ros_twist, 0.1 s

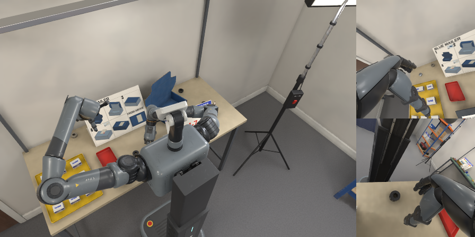R 362 -57 987, 0 0 -100, -70 71 0, 71, tips 17 3 124, 28 90 125, 6 90 125, -13 40 67. L 429 263 1334, -1 0 -100, -94 -34 1, 96, tips 17 13 122, 29 -106 123, 6 -107 125, -18 -107 121. Base. Camera -417 364 2290, 50 -40 -76, -57 -82 5

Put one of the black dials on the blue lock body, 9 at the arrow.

right_twist: {linear: {x: -0.134, y: 0.007, z: -0.167}, angular: {x: 0.00, y: 0.00, z: 0.00}}
right_gripper: {position: 0.071}
right_thumb: {thumb_x: 0.000, thumb_y: 0.000, thumb_z: 0.000}
right_index: {index_x: 0.000, index_y: 0.000, index_z: 0.000}
right_middle: {middle_x: 0.000, middle_y: 0.000, middle_z: 0.000}
right_ring: {ring_x: 0.000, ring_y: 0.000, ring_z: 0.000}
left_twist: {linear: {x: 0.000, y: 0.000, z: 0.000}, angular: {x: 0.00, y: 0.00, z: 0.00}}
left_gripper: {position: 0.096}
left_thumb: {thumb_x: 0.000, thumb_y: 0.000, thumb_z: 0.000}
left_index: {index_x: 0.000, index_y: 0.000, index_z: 0.000}
left_middle: {middle_x: 0.000, middle_y: 0.000, middle_z: 0.000}
left_ring: {ring_x: 0.000, ring_y: 0.000, ring_z: 0.000}
cmd_vel: {linear: {x: 0.000, y: 0.000}, angular: {z: 0.00}}
